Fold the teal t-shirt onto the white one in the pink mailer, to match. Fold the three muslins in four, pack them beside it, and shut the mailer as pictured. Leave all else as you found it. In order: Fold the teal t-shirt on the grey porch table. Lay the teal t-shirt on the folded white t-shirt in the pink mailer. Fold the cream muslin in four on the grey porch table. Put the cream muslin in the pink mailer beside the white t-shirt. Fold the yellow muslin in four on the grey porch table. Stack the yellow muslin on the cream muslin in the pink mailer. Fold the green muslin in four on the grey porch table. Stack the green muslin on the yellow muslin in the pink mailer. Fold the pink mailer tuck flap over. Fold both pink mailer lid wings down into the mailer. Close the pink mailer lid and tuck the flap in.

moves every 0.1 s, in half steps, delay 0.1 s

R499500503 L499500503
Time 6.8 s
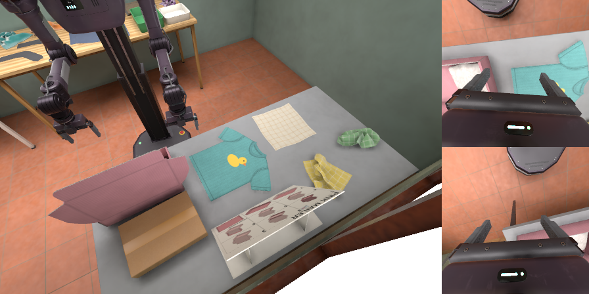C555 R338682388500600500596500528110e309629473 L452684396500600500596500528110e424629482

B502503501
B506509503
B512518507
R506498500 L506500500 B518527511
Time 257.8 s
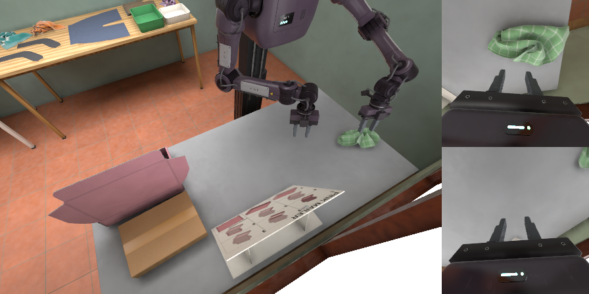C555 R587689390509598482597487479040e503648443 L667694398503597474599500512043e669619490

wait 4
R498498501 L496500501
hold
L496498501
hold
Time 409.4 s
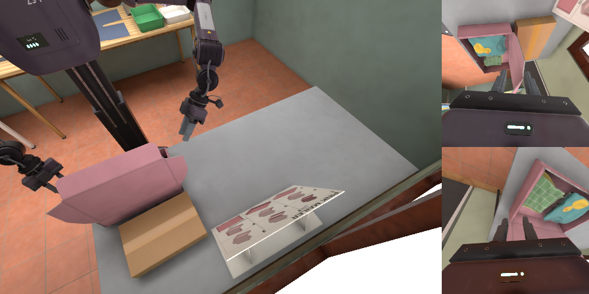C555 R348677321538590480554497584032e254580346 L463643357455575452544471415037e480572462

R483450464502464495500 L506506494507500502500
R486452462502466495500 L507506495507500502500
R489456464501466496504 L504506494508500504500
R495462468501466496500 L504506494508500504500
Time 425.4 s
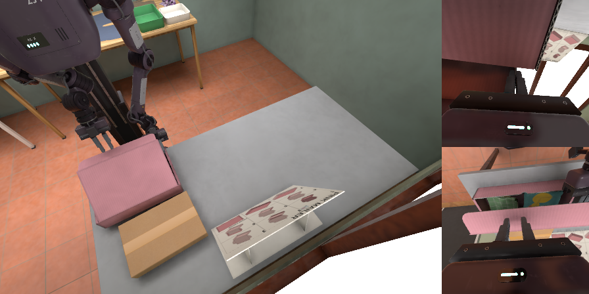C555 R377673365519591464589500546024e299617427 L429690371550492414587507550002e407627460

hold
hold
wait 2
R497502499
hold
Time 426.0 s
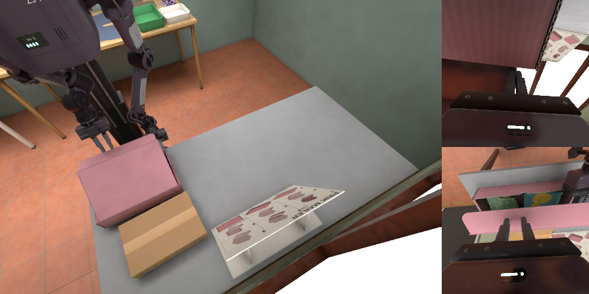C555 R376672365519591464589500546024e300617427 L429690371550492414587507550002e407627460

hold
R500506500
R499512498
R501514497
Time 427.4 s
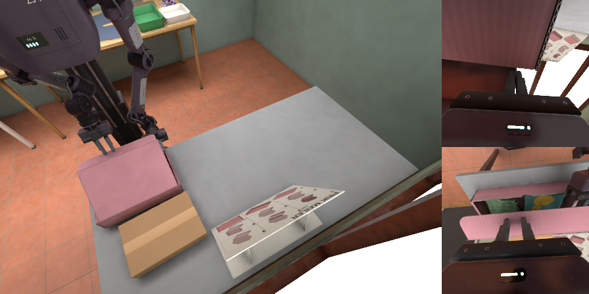C555 R376677364519591464589500546024e298618426 L429690371550492414587507550002e407627459

L501500502501502497500
L499502503502502499505
L493502511502500499500
L487502524501500497500e483494517
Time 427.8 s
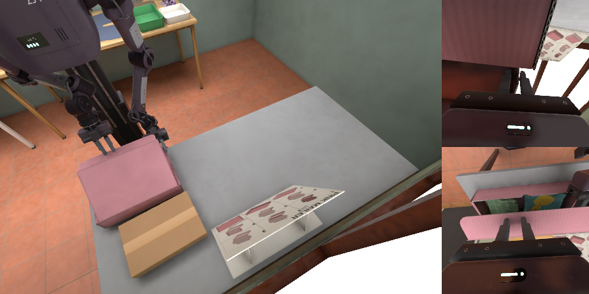C555 R376677364519591464589500546024e298618426 L429690371549492413587505548018e407627461

L480504539e477490523
L475504549e475488526
L480502545502502499500e487488528
L497496537504502501505
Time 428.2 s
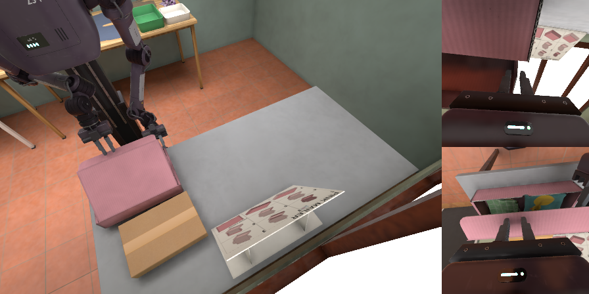C555 R376677364519591464589500546024e298618426 L425691379548492413588504548018e403625466

L528486537514502508500
L550476539524502513509
L544470533529504515500
L528466518529504515512
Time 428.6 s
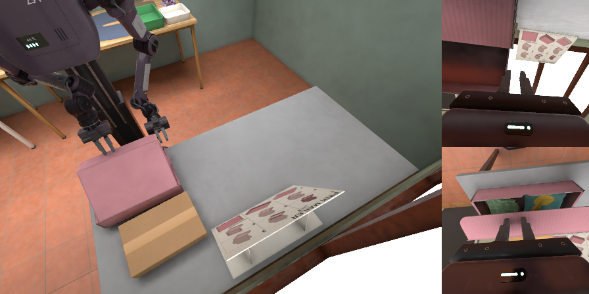C555 R376677364519591464589500546024e298618426 L430688388547504412588503547018e414619480

L514462503528502513500
L510458498528500511504
L511456496528500511500
L511458494528500511504
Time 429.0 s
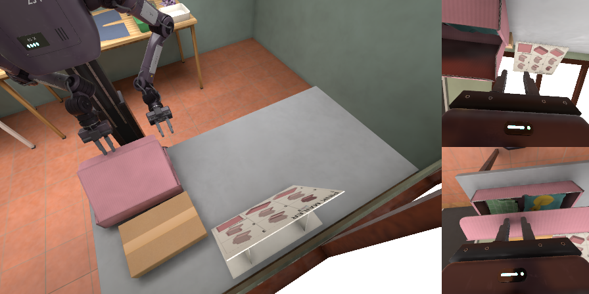C555 R377677364519591464589500546024e298618426 L435680390544529415589502546034e432606492

L510462492528500511500
L509468488528500511507
L507476485526500514500
L504482477526500514508
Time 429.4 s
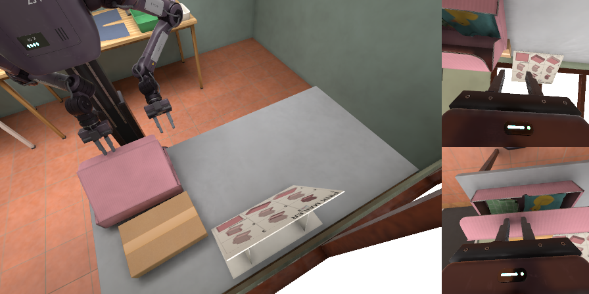C555 R377677364519591464589500546024e298618426 L437671389540550423589500546045e443597494

L505486460528500513500
L504490441529500515509e523520464
L500492423529500515500
L498492413531500514508
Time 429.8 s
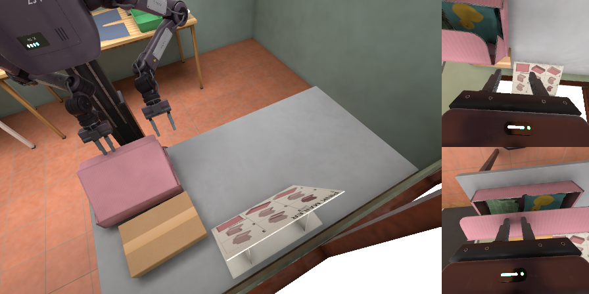C555 R377677364519591464589500546024e298618426 L438668380533569436589500546062e449597489

L497492410529500515500
L494492408528500513509
L490496414526500514500
L484498421524502513504
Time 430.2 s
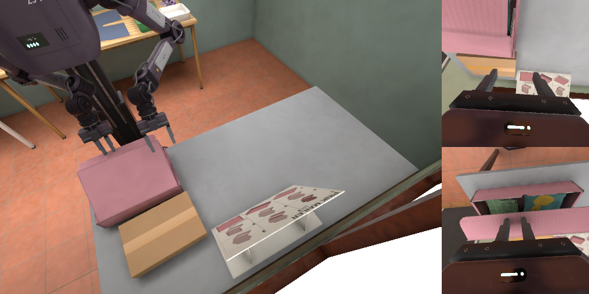C555 R377677364518591464589500546024e298618426 L438667360525584453588500547079e441614474

L473504427524502513500
L466508429521502511504
L455516429519502510500
L449526429519500510505
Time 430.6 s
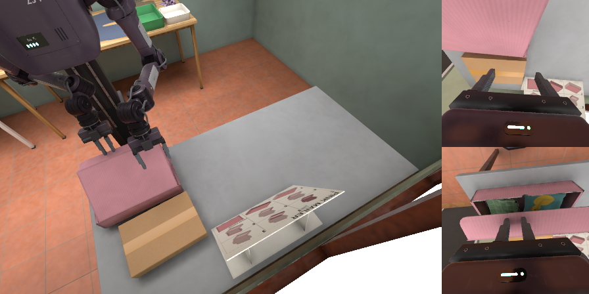C555 R376677364519591464589500546024e298618426 L434667343516593468589500546087e422628449

L444534429519500510500
L442540429518500508504
L447546436515500507500
L452550443514500508503
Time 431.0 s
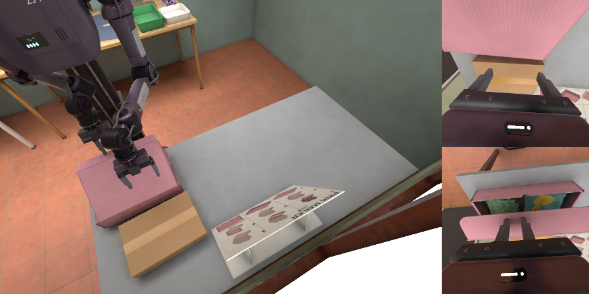C555 R376677364519591464589500546024e298618426 L422675327509598482589500546096e418628426

L461552457508500505500
L473550467505500502500
L486554480
L493558488
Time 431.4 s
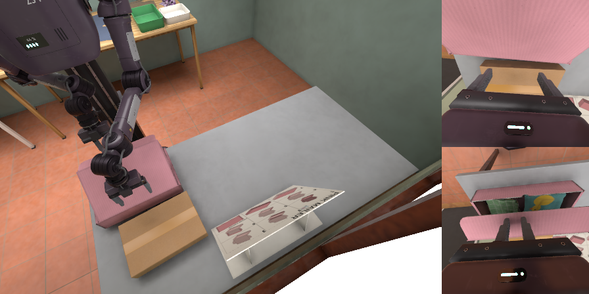C555 R376677364519591464589500546024e298618426 L414686316505599491589499546099e415623411

L498558494
L499548496
L497530499
L500510500
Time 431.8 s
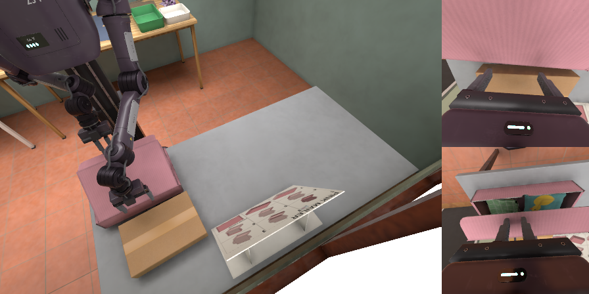C555 R376677364519591464589500546024e298618426 L413698313505599491589500546099e414621406

hold
hold
L499508503
L499520503
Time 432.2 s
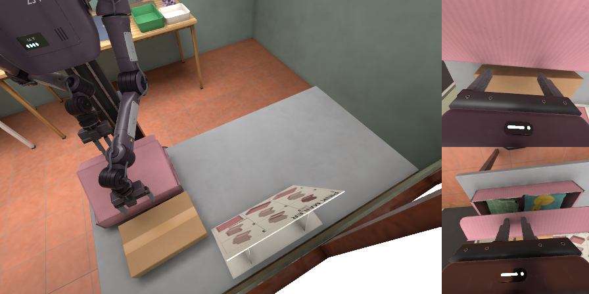C555 R376677364519591464589500546024e298618426 L413700313505599491589500546099e414620405

L498526501
L498526501
L498522501
L501516502
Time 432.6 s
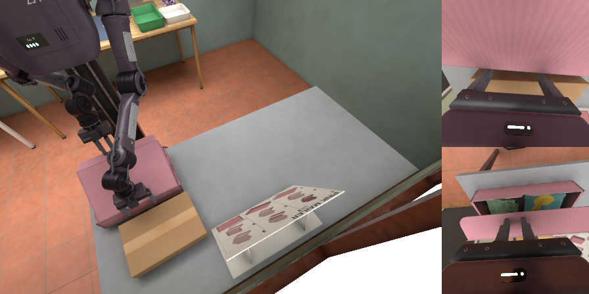C555 R376677364519591464589500546024e298618426 L413705313505599491589500546099e414619403

L501508502
hold
hold
R501504502497500499500
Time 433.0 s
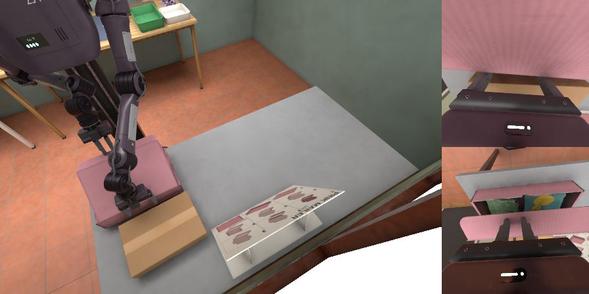C555 R376677364519591464589500546024e298618426 L413708313505599491589500546099e414619402

R501508502
R499512503495500498500
R500516500494500496500
R500516500495500498500
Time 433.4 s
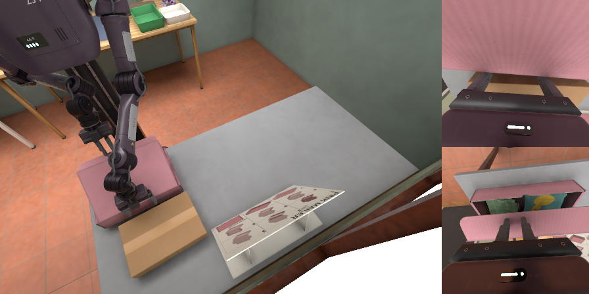C555 R377678364520590462589500546024e296617426 L413708313505599490589500546099e414619402

R499516498493500498500
R499518498492500496500
R499520498492500496500
R501520497492500496500
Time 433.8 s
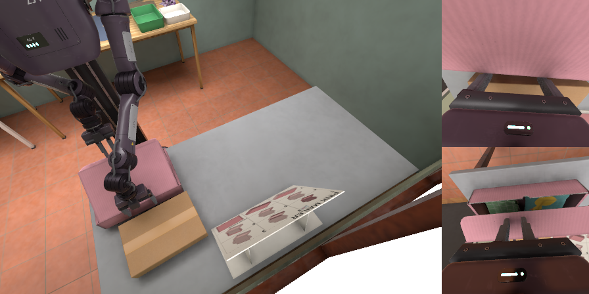C555 R377682363522588457589500546024e293617425 L413708313505599490589500546099e414619402

R501520497494500496500
R501520497494500496500
R502520495492500496500
R502518493492500496500
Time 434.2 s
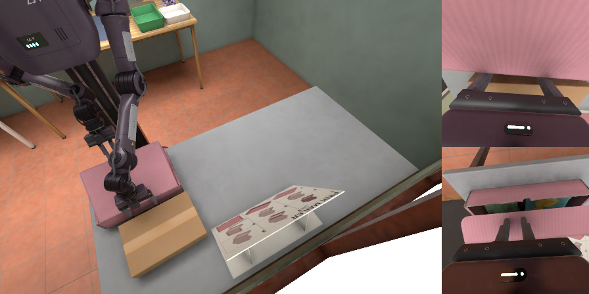C555 R377686363524585453589500546024e291617424 L413707313505599490589500546099e414619402

R504516492493500498500
R504518492493500498500
R505518492492500496500
R505516490492500496500
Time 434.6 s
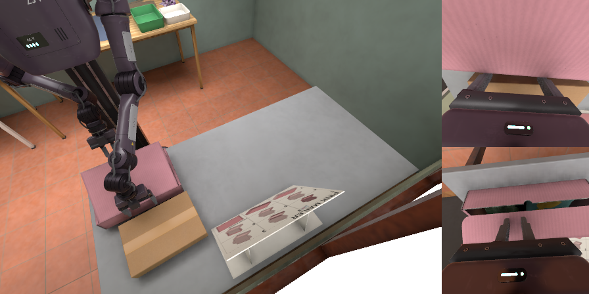C555 R377690362526582449589500546024e290617423 L413707313505599490589500546099e414619402

R503514490495500498500
R503510490495500498500
R503506490
hold
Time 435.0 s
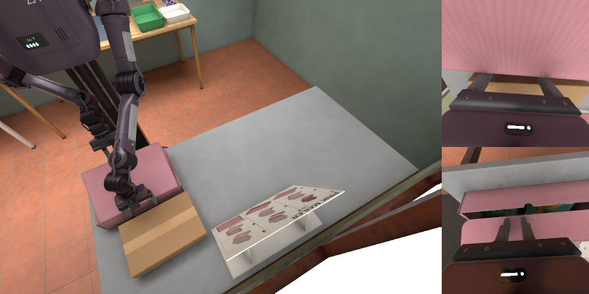C555 R378693361528580446589500546024e290618422 L413707313505599490589500546099e414618402

R502500495
hold
hold
R502502493
R503506490500500500500
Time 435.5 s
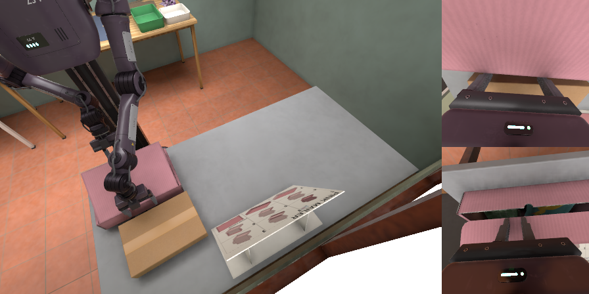C555 R378694361528579446589500546024e290618422 L413707313505599490589500546099e414618402

R503510490503500501500
R504510492505502502500
R502510499505500502500
R499510503505500502500
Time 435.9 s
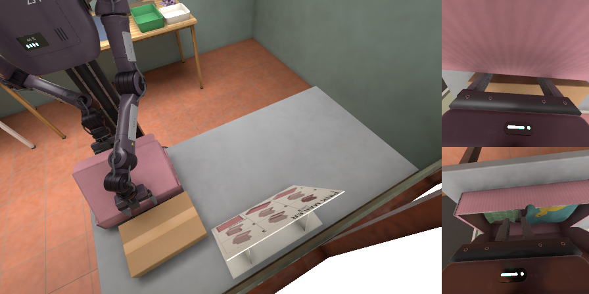C555 R379696359527581448589500546024e292619421 L413708313505599490589500546099e414619402

R499512503508500504500
R499512503510500505500
R499512503511500507500
R499512504513500506500
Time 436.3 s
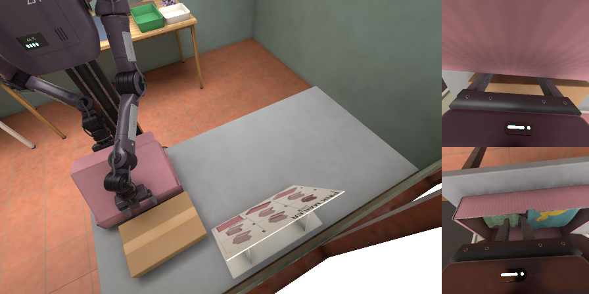C555 R378699360524585454589500546024e293620420 L413708313505599491589500546099e414619402

R498510505513500506500
R498506505510500505500
R499502503505500502500
R499500503
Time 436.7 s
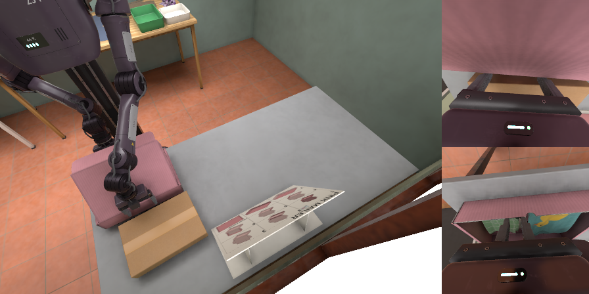C555 R378701360521590461589500546024e296621420 L413708313505599491589500546099e414619402

R499500503
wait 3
R467480503496496501505
R436462500492492501509
R423460488490488502500
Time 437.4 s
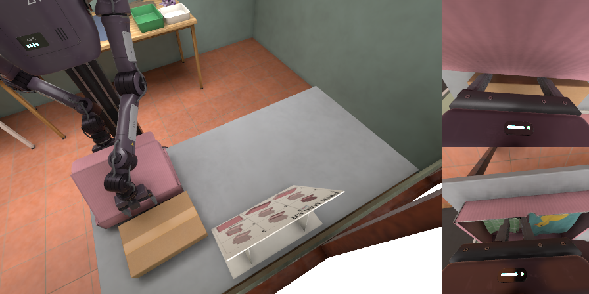C555 R376699360520589460588501547024e293620420 L413708313505599491589500546099e414619402

R424466472489484504513
R424470462486478507500
R426470461486474509508
R432468465488474513500
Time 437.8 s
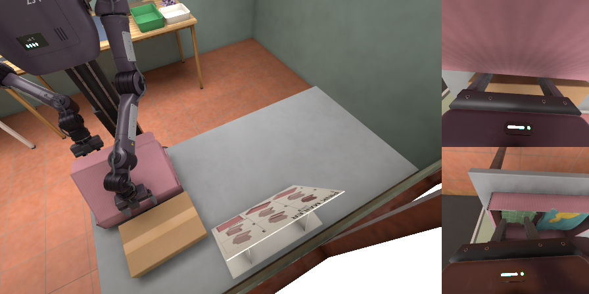C555 R359691355523586455581508557037e275613418 L413708313505599491589500546099e414619402

R442468468488474513500
R454464472490472514500
R461460474493472515504
R464458473493474515500
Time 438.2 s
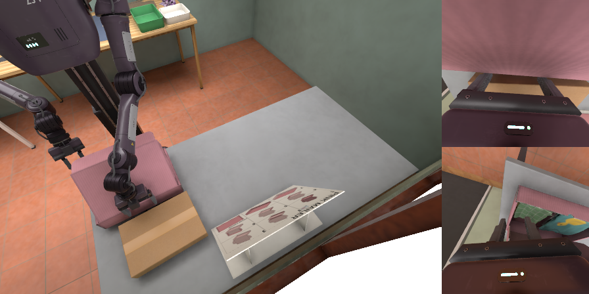C555 R346684347524585453566521572041e260605410 L413708313505599491589500546099e414619402

R468458469494474517500
R472456470494474517500
R478456470495474517504
R483458472498472518500
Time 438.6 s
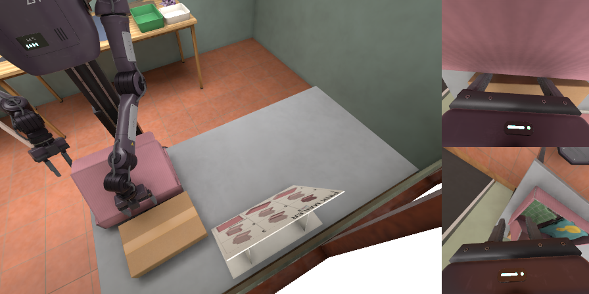C555 R339674340523586454547532582045e250597400 L413708313505599491589500546099e414619402

R489462474497474516500
R493476486497484510500e498496507
Re517516547
Re530524564
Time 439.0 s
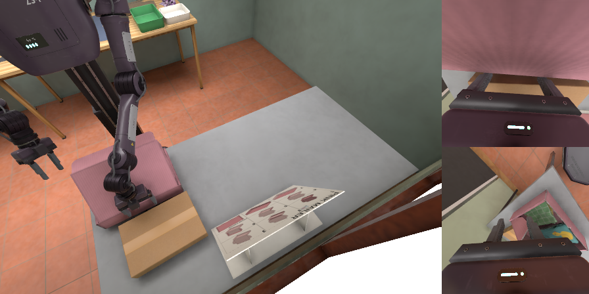C555 R336667334522587456528537589049e246592396 L412708313505599491589500546099e414619402

Re535524568
Re539524567
Re544522563
Re547520559
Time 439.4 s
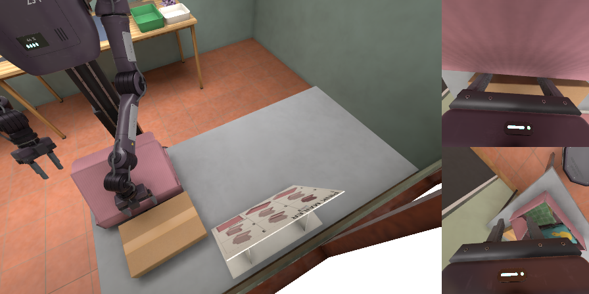C555 R336667335522587456528538589049e253597411 L413708313505599491589500546099e414619402

Re551516558
Re555514557
Re558514553
R501496502501498502500e554512544
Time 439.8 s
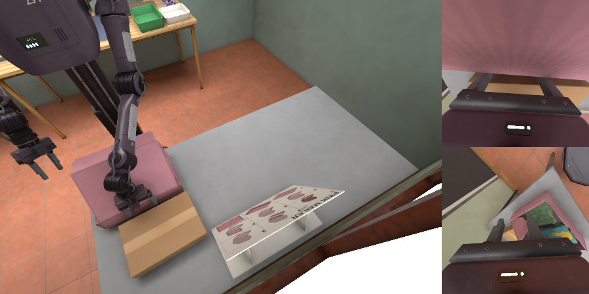C555 R336667334522587456528538588049e264601424 L413708313505599491589500546099e414619402

R502484493500488506500e536514517
R505472485500478511500e520522491
R512468485501472515500
R520470491504470516500
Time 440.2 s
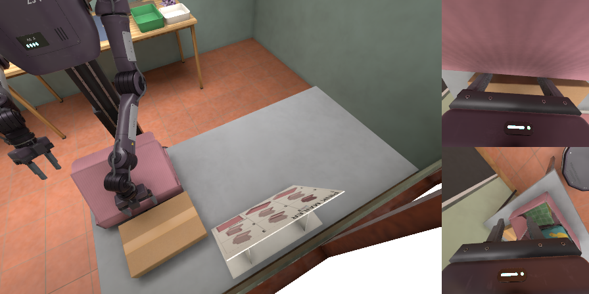C555 R337664333522588458518539591049e273604429 L413708313505599490589500546099e414619402

R532468495504468518500
R542468499502468518500
R550472503504468518500
R553478506504470518500
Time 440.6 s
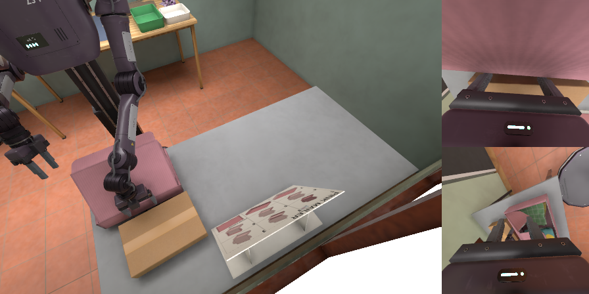C555 R343657331519592465491537592049e283615423 L413708313505599491589500546099e414619402

R555482512503474514500
R556486518504478511500
R559496527503482509500
R566504535503486508500
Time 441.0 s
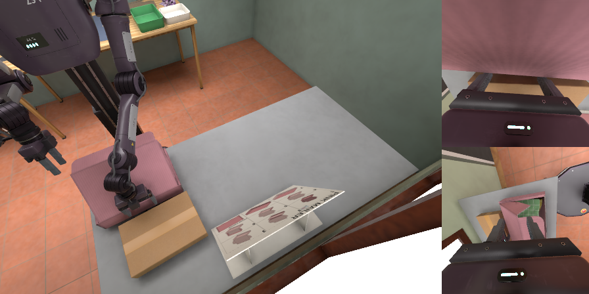C555 R355653333515595472468532589049e291623412 L413708313505599491589500546099e414619402

R576514545504488505500
R582520551503490503500
R572522546501494502500
R556518537503496501500
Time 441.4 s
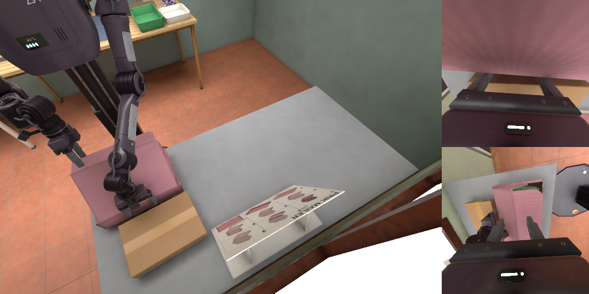C555 R372655342513596475458528586049e291626397 L413708313505599491589500546099e414619402

R532510523
R512502510
R501500504499500498500
hold
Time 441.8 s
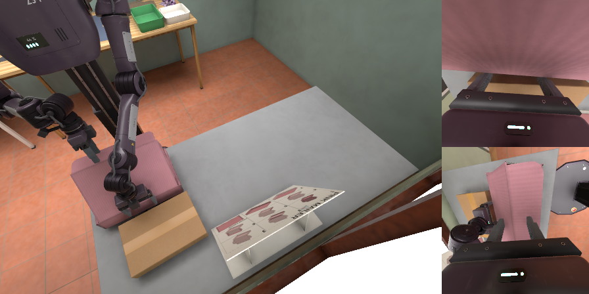C555 R380658347512596476456527586049e294628390 L413708313505599490589500546099e414619402

hold
hold
hold
R499498504
R502498506
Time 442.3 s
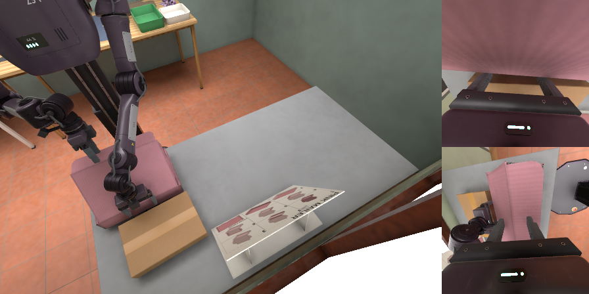C555 R379658347513596475456528586049e293628390 L413708313505599491589500546099e414619402

hold
hold
hold
R499504503
R499510503
